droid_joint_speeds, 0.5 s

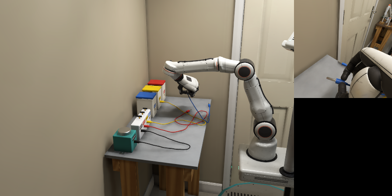R joints 4 16 82 -88 136 114, 528 -211 961, 17 -45 -88, -95 -31 -3, 0, tips 25 51 154, 26 79 157, 9 64 89, -14 61 79, -31 59 72. Torso joints 283. Base. Camera 282 1539 1624, 27 -89 -36, -96 -27 -4

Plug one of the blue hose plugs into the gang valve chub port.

[-0.16, -0.15, 0.02, 0.20, -0.49, -0.13, 1.00, 0.000, 0.004, -0.001, 0.000, -0.002, 0.000, 0.000, 0.000, 0.000, 0.000, 0.000, 0.000, 0.000, 0.000, 0.000, 0.000, 0.000, 0.000, 0.000]
